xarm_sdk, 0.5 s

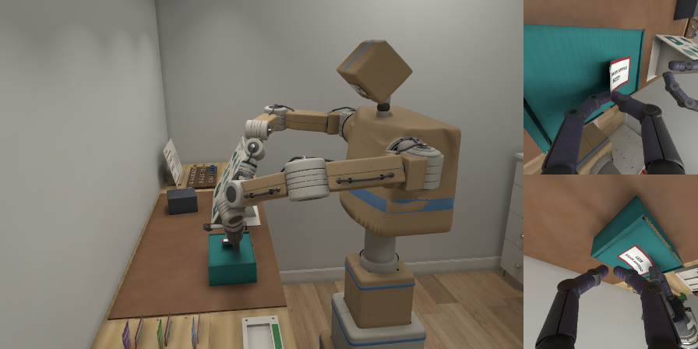R 489 -104 141, 42 37 -83, -66 75 0, 6, tips 0 -11 146, 0 11 146. L 472 19 99, -6 -67 -74, 0 -74 68, 0, tips 0 7 145, 0 -5 146. Base. Camera 489 1210 693, -8 -95 -30, -100 9 -3
right.set_servo_cartesian([489.5, -104.4, 141.0, -180.0, 34.1, -138.4])
right.set_gripper_position(42)
right.move_thumb(0.0, -11.5, 146.3)
right.move_index(0.0, 11.4, 146.3)
left.set_servo_cartesian([471.7, 19.3, 99.3, 137.5, 2.6, -2.3])
left.set_gripper_position(0)
left.move_thumb(0.0, 6.9, 144.9)
left.move_index(0.0, -5.3, 145.7)
base.move(0.0, 0.0, 0.0)

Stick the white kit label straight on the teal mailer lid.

right.set_servo_cartesian([489.4, -73.7, 125.2, -180.0, 34.0, -138.4])
right.set_gripper_position(44)
right.move_thumb(0.0, -12.2, 146.4)
right.move_index(0.0, 12.4, 146.8)
left.set_servo_cartesian([471.8, 19.1, 99.3, 137.6, 2.5, -2.3])
left.move_thumb(0.0, -1.8, 141.0)
left.move_index(0.0, 8.4, 138.8)
base.move(-0.1, 0.1, 0.0)
